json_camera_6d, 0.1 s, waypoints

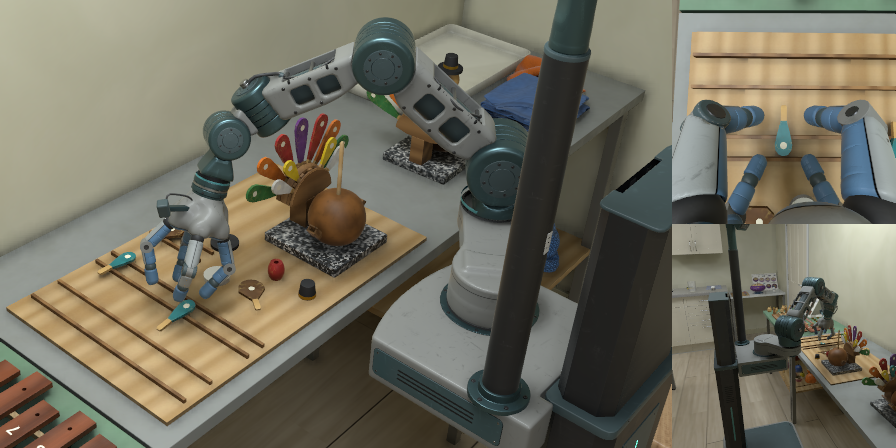R -260 97 1677, -32 92 23, -16 -29 94, 69, tips 0 -44 157, 44 0 157, 0 44 157, -44 0 157. Base. Camera 1114, 6 -83 -56
{"arm": {"position": [-0.260, 0.097, 1.677], "rotation": [-0.932, -0.267, -0.244, -0.163, -0.292, 0.943], "gripper": 0.069, "thumb": [0.000, -0.044, 0.157], "index": [0.044, 0.000, 0.157], "middle": [0.000, 0.044, 0.157], "ring": [-0.044, 0.000, 0.157]}, "base": [0.000, 0.000, 0.000]}

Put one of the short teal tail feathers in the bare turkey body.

{"arm": {"position": [-0.261, 0.109, 1.686], "rotation": [-0.910, -0.329, -0.253, -0.186, -0.223, 0.957], "gripper": 0.069, "thumb": [0.000, -0.044, 0.158], "index": [0.044, 0.000, 0.157], "middle": [0.000, 0.044, 0.157], "ring": [-0.044, 0.000, 0.157]}, "base": [0.000, 0.000, 0.000]}
